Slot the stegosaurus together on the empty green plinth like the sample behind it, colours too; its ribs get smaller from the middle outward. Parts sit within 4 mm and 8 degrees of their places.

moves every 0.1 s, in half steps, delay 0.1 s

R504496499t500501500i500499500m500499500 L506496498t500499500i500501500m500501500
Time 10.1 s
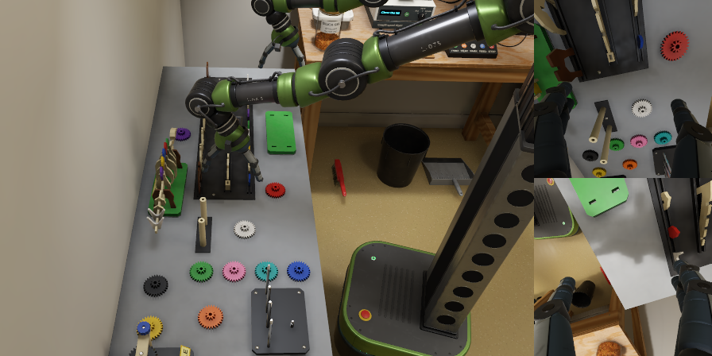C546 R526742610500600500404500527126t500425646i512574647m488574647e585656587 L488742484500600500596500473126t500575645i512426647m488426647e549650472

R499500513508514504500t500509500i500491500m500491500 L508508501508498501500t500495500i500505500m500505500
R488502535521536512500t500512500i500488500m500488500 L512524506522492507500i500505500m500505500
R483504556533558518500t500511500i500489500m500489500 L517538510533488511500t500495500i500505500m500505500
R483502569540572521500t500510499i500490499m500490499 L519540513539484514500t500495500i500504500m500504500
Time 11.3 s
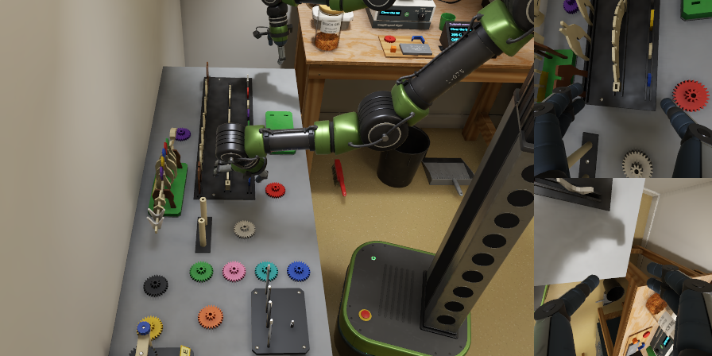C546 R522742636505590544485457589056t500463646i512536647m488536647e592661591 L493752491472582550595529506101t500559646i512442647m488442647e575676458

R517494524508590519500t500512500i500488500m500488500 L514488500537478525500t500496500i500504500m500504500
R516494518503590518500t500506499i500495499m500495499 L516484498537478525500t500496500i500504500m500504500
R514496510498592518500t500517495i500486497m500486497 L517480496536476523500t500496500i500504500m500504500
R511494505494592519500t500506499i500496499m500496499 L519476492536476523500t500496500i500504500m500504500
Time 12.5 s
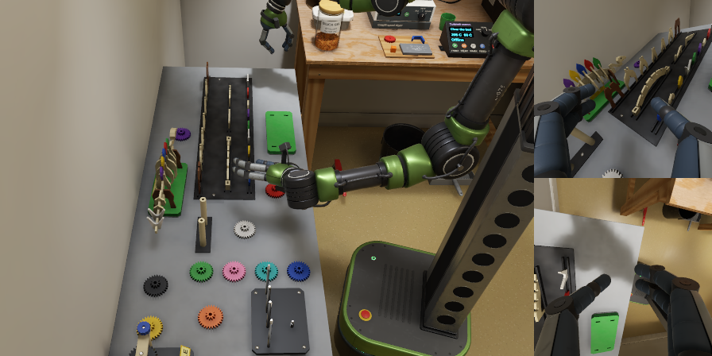C546 R521739635518598496597483515031t500475645i512524646m488524646e601667594 L501734485422524558562544564072t500546646i512457647m488457647e615689454

R474480487474558519500 L537418459530470528500t500495500i500505500m500505500
R485486493485536513500 L540414457529470526500t500495500i500505500m500505500
L542414455527470525500t500495500i500505500m500505500
R500498497 L544416454526470523500t500495500i500505500m500505500
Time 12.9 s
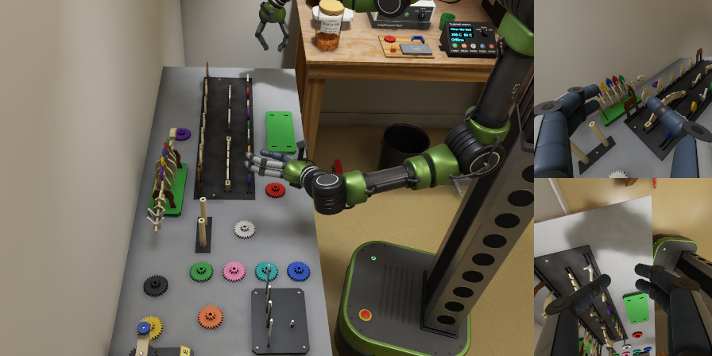C546 R518736633506598482599492490031t500475645i512524646m488524646e603668595 L506719477411504546543540581061t500540646i512462647m488462647e630689456

R500498497500500500500 L539424458522474521500t500495500i500505500m500505500
L533436464518478519500t500495500i500505500m500505500
R502498499 L524454475514486512500t500495500i500505500m500505500
L514476485507492507500t500495500i500505500m500505500
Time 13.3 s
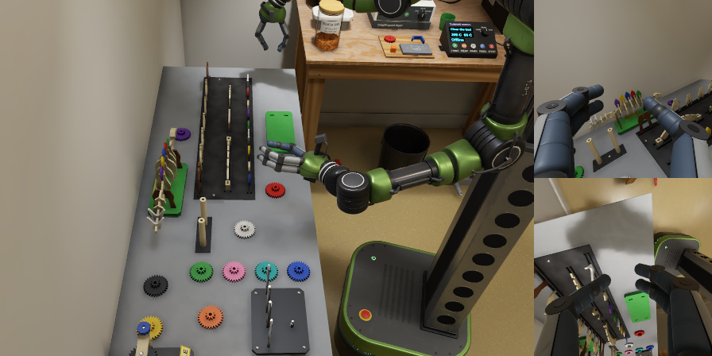C546 R517736633506598482599492490031t500475645i512524646m488524646e603668595 L512708471406490533528535590050t500534646i512468647m488468647e640688460

L507490493t500495500i500505500m500505500
Lt500494500i500505500m500505500
Lt500494500i500505500m500505500
Lt500494500i500505500m500505500
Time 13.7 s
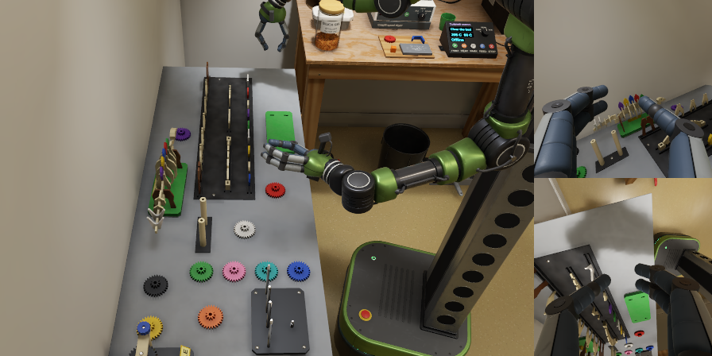C546 R517737633507598482599492490031t500475645i512524646m488524646e603668595 L512707470406488532526534590036t500527646i512474647m488474647e641688460

Lt500494500i500505500m500505500
Lt500494500i500505500m500505500
R505498497 L503498498t500494500i500505500m500505500
Lt500494500i500505500m500505500
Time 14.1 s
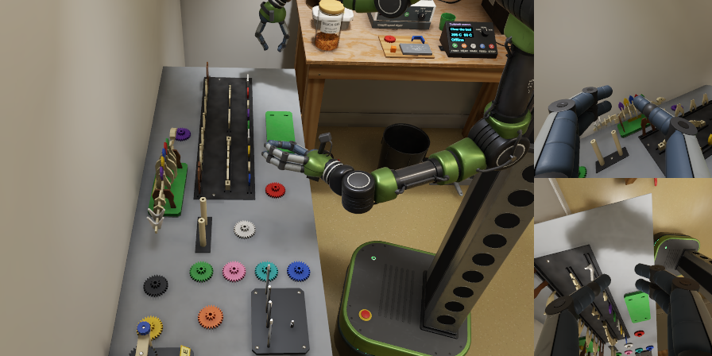C546 R518737633506598482599492490031t500475645i512524646m488524646e603668595 L513707470406488532526534590023t500520646i512480647m488480647e641688460

L503498498t500494500i500505500m500505500
R503496498 Lt500494500i500505500m500505500
Lt500494500i500506500m500506500
Lt500495500i500506500m500506500
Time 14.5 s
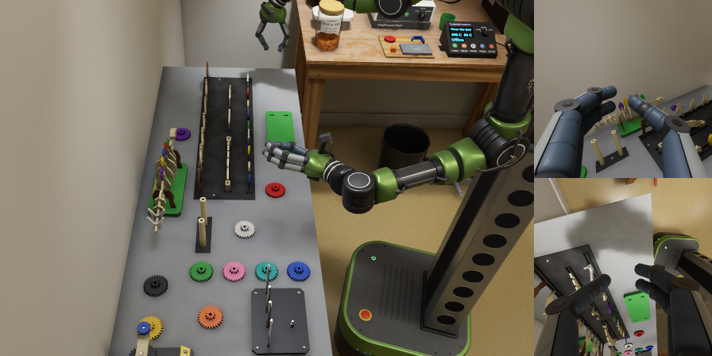C546 R518736633506598482599492490031t500475645i512524646m488524646e604668594 L513707470406488532526534590012t500514646i512485647m488485647e641688460

Li500506500m500506500
Lt500494498i500504499m500504499 B501500501
Lt500499500i500501500m500501500 B508497510
Li500501500m500501500 B519494526
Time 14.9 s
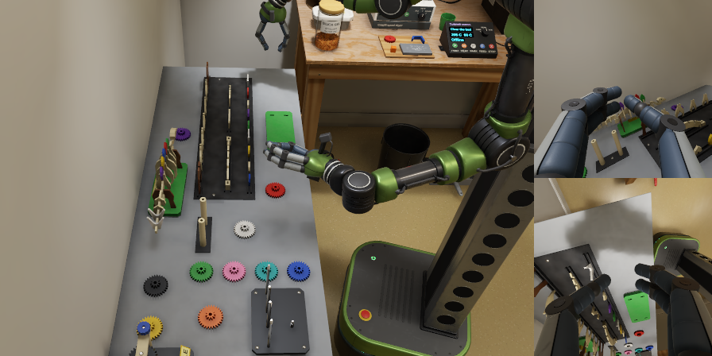C546 R516736632506598482599492491031t500475645i512524646m488524646e602668594 L513706469406488531525534591001t500508645i512490646m488490646e641688461

B532490542
B541488553
Lt500501500 B546487560
B547487561
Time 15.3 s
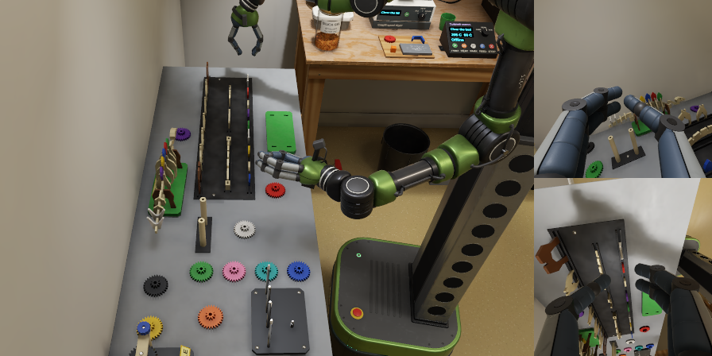C546 R484736619509598483599492506031t500475645i512524646m488524646e574668594 L505707457402488517512534593002t500510646i512490647m488490647e633688467

B543488556
B534490546
B522494531
B510497514
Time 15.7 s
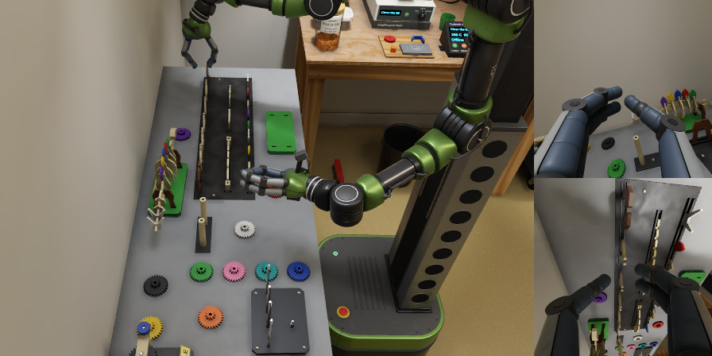C546 R454737601512598485598491520031t500475645i512524646m488524646e550669589 L497707443401488503499534594003t500511646i512490647m488490647e625688472

hold
hold
hold
hold
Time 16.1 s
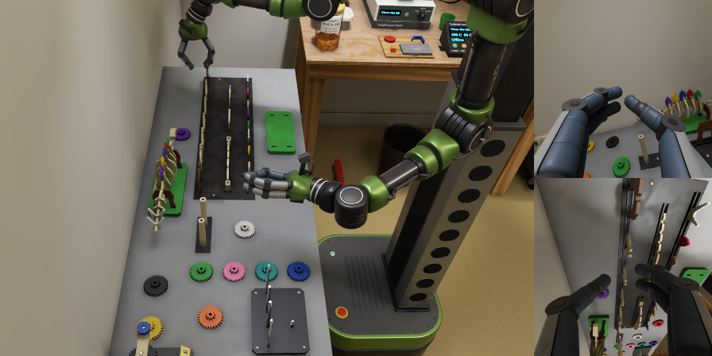C546 R456736601511598484598492520031t500475645i512524646m488524646e549669589 L500706443401488503498534594003t500511646i512490647m488490647e625688472

hold
hold
hold
hold
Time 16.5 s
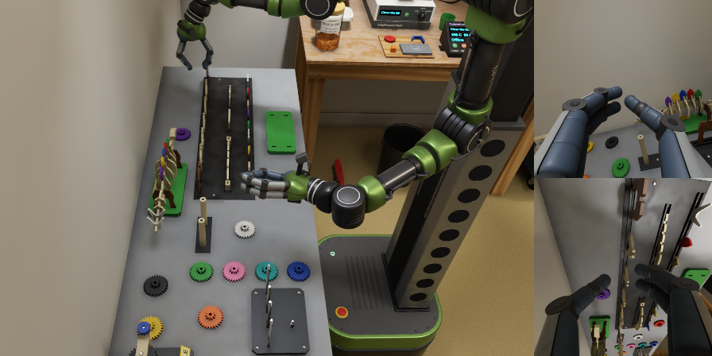C546 R454737601512598484598491520031t500475645i512524646m488524646e548668589 L498707444401488503499534594003t500511646i512490647m488490647e624688472

hold
hold
hold
hold
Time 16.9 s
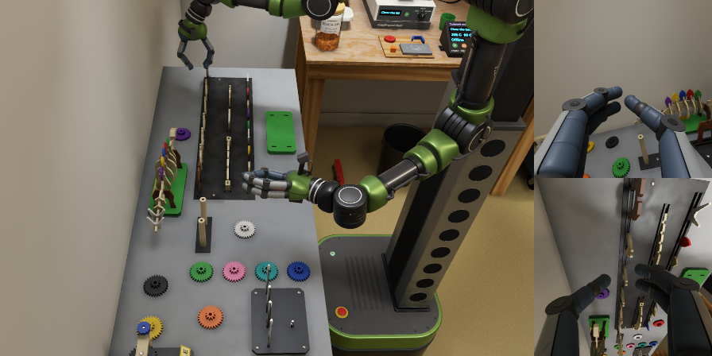C546 R455736601512598484598492520031t500475645i512524646m488524646e548668589 L499707444401488503499534594003t500511646i512490647m488490647e624688472

R506500518506504501500
R511502539508508501500
R518514566514514502500
R519526582520516503500
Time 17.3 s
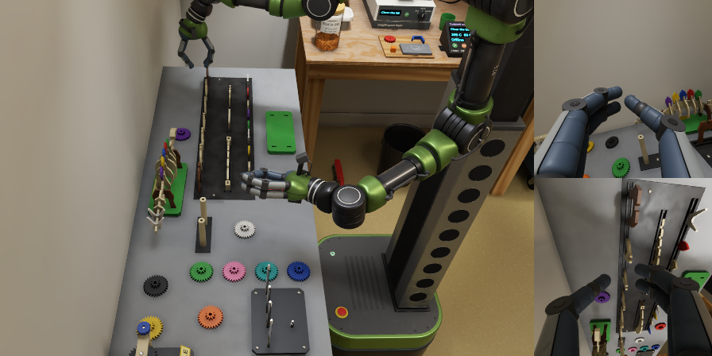C546 R456737606511599488598491516031t500475645i512524646m488524646e550669590 L498707444401488503499534594003t500511646i512490647m488490647e624688472

R521534588521518502500
R518536580520516500500
R513534562516512501500
R509532543511508502500
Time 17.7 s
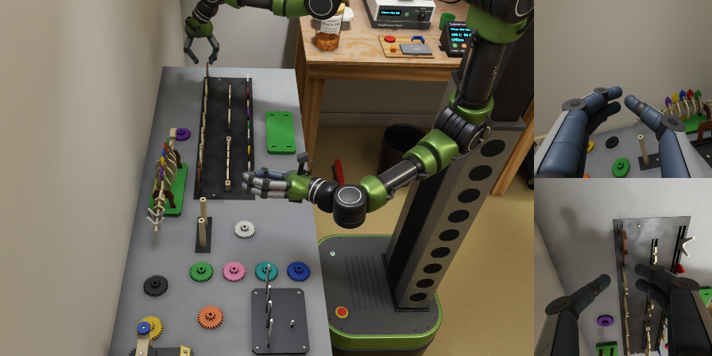C546 R459743620509600498599491506031t500475645i512524646m488524646e551669593 L498707444401488503499534594003t500511646i512490647m488490647e624688472

R506522523
hold
hold
hold
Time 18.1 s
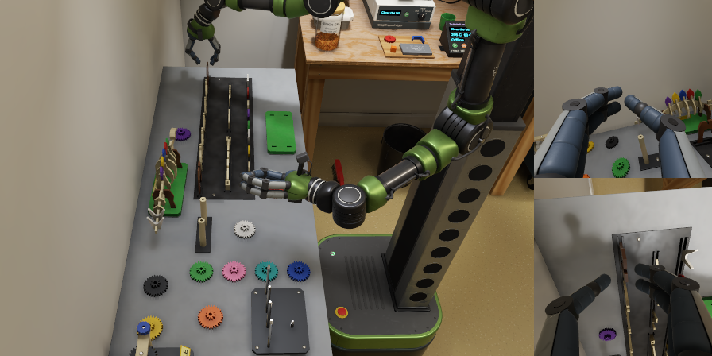C546 R459746623508600500600492504031t500475645i512524646m488524646e551669593 L498707444401488503499534594003t500511646i512490647m488490647e624688472

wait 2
R504510499t500504500i500495500m500495500
R506520501502502499500
R508532504t500504500
R508534504t500504500i500495500m500495500
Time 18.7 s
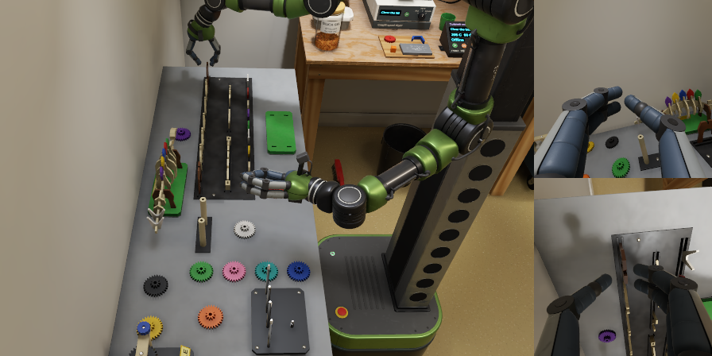C546 R460748623509600500600491503024t500478645i512520646m488520646e550669594 L498707444401488503499534594003t500511646i512490647m488490647e624688472

R508532504t500504500i500495500m500495500
R507526503t500504500i500495500m500495500
R506516501t500504500i500495500m500495500
Rt500504500i500495500m500495500
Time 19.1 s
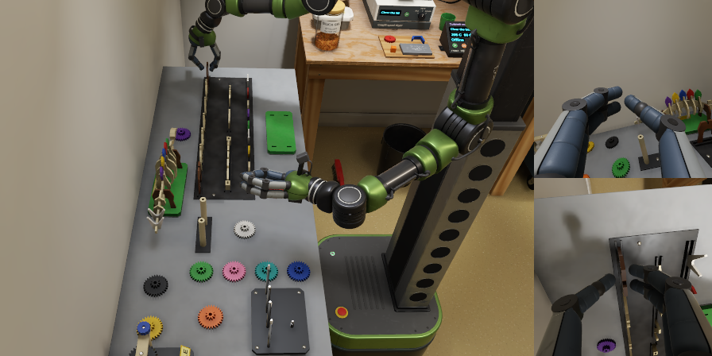C546 R460754624509600501600491503014t500483645i512514647m488514647e549667595 L498707444401488503499534594003t500511646i512490647m488490647e624688472

Rt500504500i500495500m500495500
Rt500504500i500495500m500495500
Rt500504500i500495500m500495500
Rt500504500i500495500m500495500
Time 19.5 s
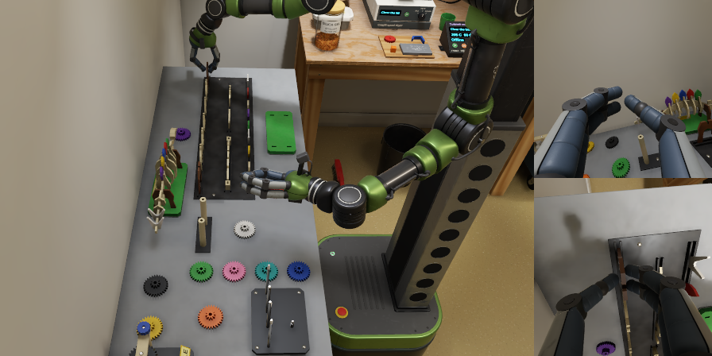C546 R460754624509600501600491503005t500487645i512509647m488509647e549667595 L498707444401488503499534594003t500511646i512490647m488490647e624688472

R502494499t500502500i500495500m500495500
R503488498t500510495i500492496m500492496
R503482498t500521488i500484491m500484491
R503476498t500529482i500478487m500478487
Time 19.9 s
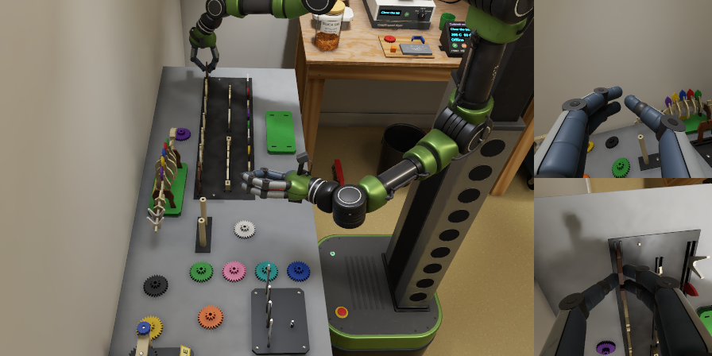C546 R460754624509600501600491503000t500489645i512506647m488506647e549668594 L498707444401488503499534594003t500511646i512490647m488490647e624688472

R504480499t500527483
R503486500
Ri500478487m500478487
R502496499
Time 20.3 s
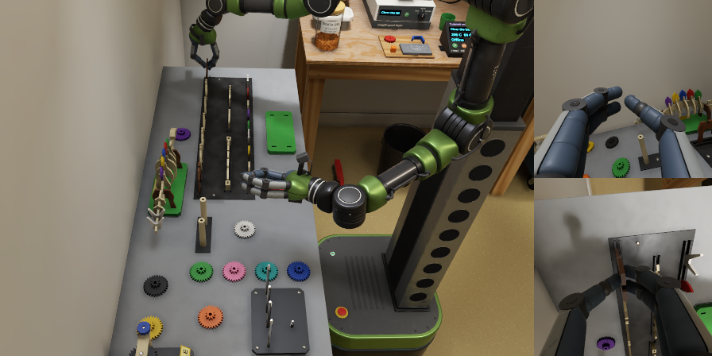C546 R461751624509600501600491503000t500491643i512506646m488506646e551669594 L498707444401488503499534594003t500511646i512490647m488490647e624688472

hold
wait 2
R511478487501494502500
R523458474501488502500
R544448449502472506500
